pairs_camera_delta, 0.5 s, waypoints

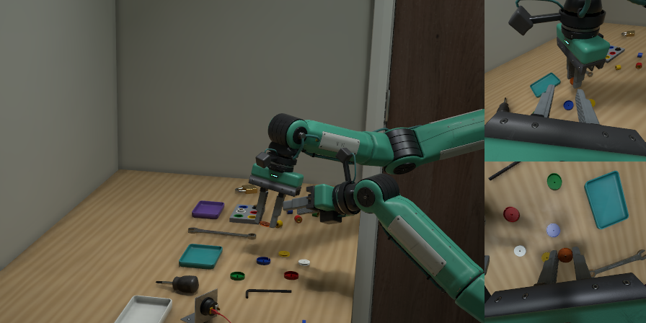R 54 133 1793, -24 96 14, -92 -27 30, 25. L 115 99 1707, -73 17 66, 68 22 69, 37. Camera 700, 3 -96 -27

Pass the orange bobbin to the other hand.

R: position x=+10 y=-18 z=-36 rotation rx=-2.4 ry=-16.9 rz=+7.0 grip=-10 | L: position x=-11 y=+5 z=+18 rotation rx=+0.1 ry=+0.0 rz=+0.1
